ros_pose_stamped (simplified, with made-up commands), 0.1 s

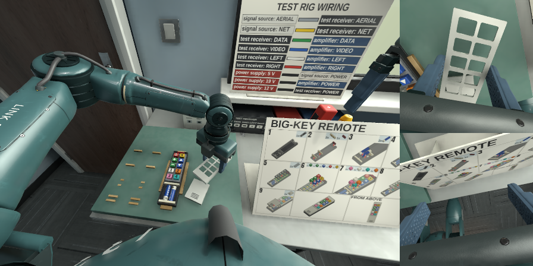R 379 -307 346, 1 1 -100, 0 -100 -1, 110. L 398 -1 93, 0 0 -100, -60 -80 0, 58. Base. Camera 112 10 495, 72 9 -68, 12 -99 0
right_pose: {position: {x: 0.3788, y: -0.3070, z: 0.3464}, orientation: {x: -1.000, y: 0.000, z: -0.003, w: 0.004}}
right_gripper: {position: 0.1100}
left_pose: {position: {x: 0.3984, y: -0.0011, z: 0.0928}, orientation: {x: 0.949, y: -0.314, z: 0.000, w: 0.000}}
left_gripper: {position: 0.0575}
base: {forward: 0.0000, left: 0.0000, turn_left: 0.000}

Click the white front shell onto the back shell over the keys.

right_pose: {position: {x: 0.3787, y: -0.3072, z: 0.3462}, orientation: {x: -1.000, y: 0.000, z: -0.003, w: 0.004}}
left_pose: {position: {x: 0.4000, y: 0.0191, z: 0.0968}, orientation: {x: 0.868, y: -0.497, z: -0.002, w: -0.004}}
left_gripper: {position: 0.0488}
